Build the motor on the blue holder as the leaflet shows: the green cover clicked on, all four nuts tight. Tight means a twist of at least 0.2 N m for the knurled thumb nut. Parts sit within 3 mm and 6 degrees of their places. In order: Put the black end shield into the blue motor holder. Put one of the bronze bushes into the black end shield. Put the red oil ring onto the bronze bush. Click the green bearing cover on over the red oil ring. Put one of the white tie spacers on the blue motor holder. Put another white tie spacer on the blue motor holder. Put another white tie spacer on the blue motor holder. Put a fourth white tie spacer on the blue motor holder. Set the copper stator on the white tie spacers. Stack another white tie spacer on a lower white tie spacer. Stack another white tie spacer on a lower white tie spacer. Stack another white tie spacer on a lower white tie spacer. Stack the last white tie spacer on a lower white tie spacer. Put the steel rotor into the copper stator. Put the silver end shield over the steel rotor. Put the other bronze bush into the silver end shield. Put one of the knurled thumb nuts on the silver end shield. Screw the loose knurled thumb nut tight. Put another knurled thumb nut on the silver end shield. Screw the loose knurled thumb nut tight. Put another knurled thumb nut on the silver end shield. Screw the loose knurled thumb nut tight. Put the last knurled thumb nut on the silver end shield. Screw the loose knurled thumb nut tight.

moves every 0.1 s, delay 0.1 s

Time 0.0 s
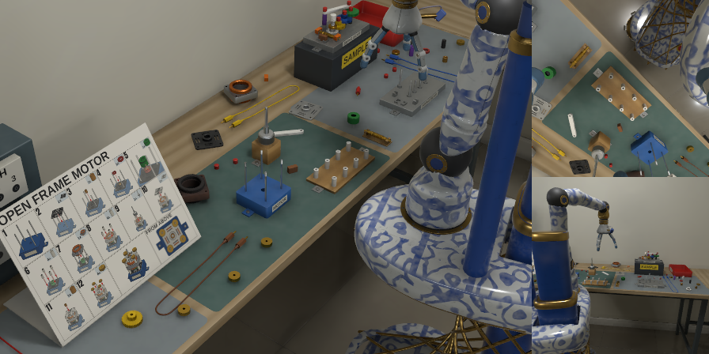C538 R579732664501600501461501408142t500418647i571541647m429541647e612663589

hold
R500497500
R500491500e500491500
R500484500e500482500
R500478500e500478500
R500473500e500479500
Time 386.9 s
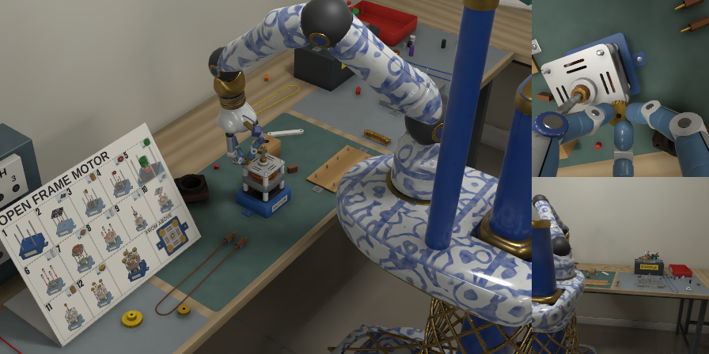C538 R488775625515599502402514516009t500485647i513507646m495506643e528666578

R502504500508559500500m482502507e490515480
R502504500508559500500m481502507
R502504500509559500500m481502507
R502504499508558500500m482502507e491519481
R501504499508558500500m484503506
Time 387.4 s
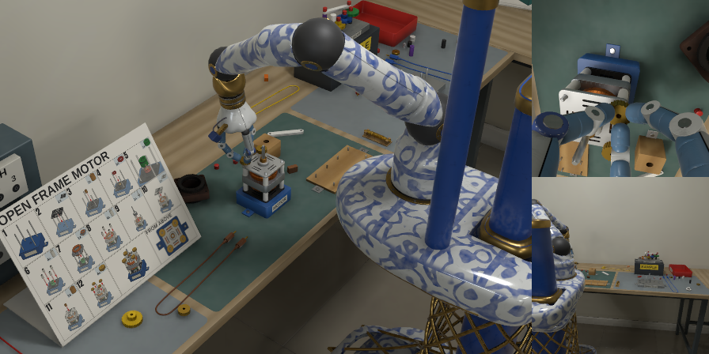C538 R488775626515599502470502595012t500485647i513507646m488505646e524674568

R500501500508559500500m488504504
R500495500508554500500m507501498e494516485
R501496499505534500500t500501500i499502501m509497496e497511488
R501498499502513501500i500501500m508497496
Rm505499498
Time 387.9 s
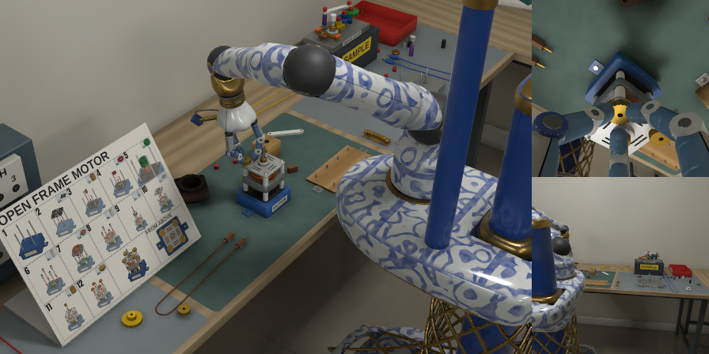C538 R488774625516599502551490586016t500485647i513508647m484508648e521680562

hold
R500499500500496500500
R500497500497476500500
R500496501493455499500
R500497502492445499500e507483515
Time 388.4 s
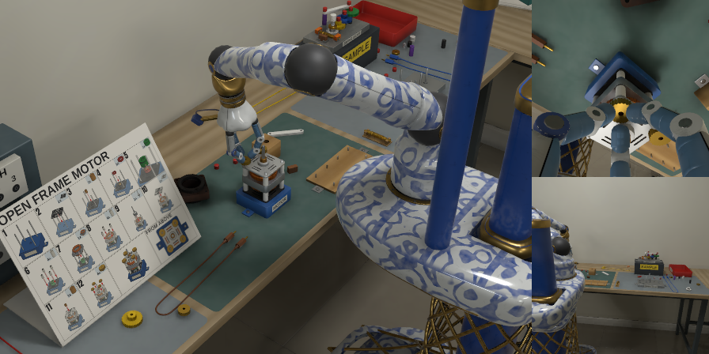C538 R488773626515599502528494596013t500486647i513508646m487508647e523676565

R500498501491443500500
R500499500491443499500
R501499500492443499500e507486516
R500500500492444500500
R500500500491444500500
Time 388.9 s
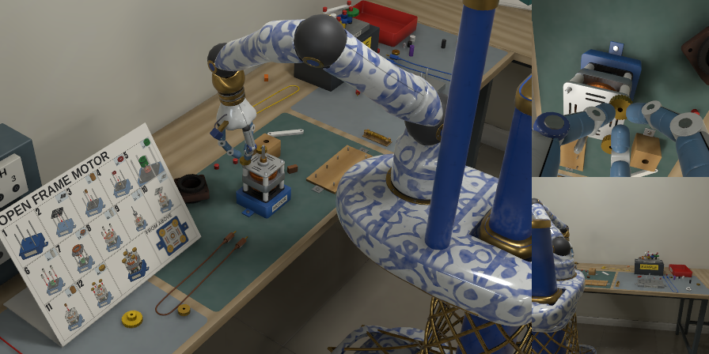C538 R488772626516599502429510570013t500486647i513508646m487508647e527668574

R501500501491443499500e507489518
R500499501491442499500
R500499500491443499500
R500499500492444500500
R501500500492443500500e506493515
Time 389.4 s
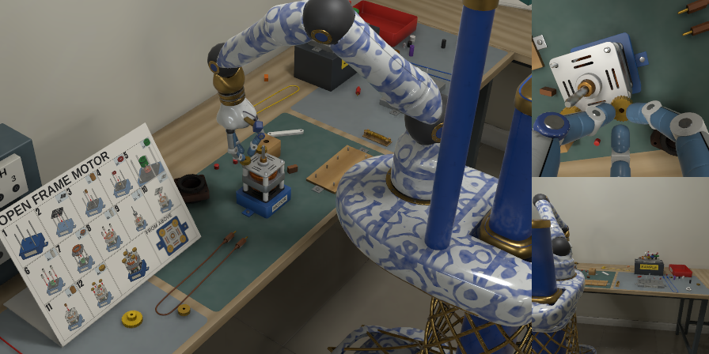C538 R488772626515599502407515468013t500486647i513508646m487508647e532662585

R501500500491443499500
R500500500491443499500
R500500501492444499500
R500502500492444499500e503498513
R500505500492451499500
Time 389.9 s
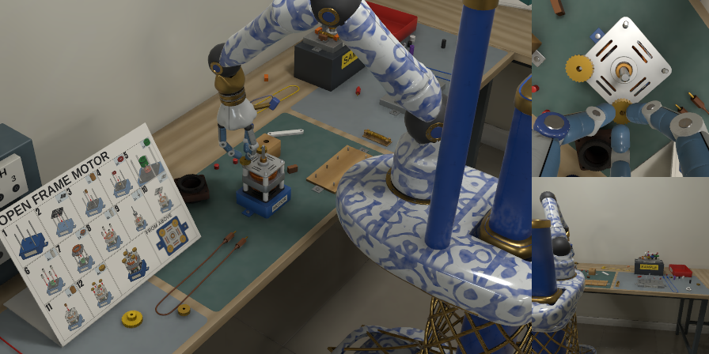C538 R488773626515599502486504401013t500486647i513508646m487508647e534659594

R500508500498491500500
R500508500505534501500
R501507500509554501500e491507483
R501505501509559500500e491508480
R501504501509559500500i499499500m496499502e492508481
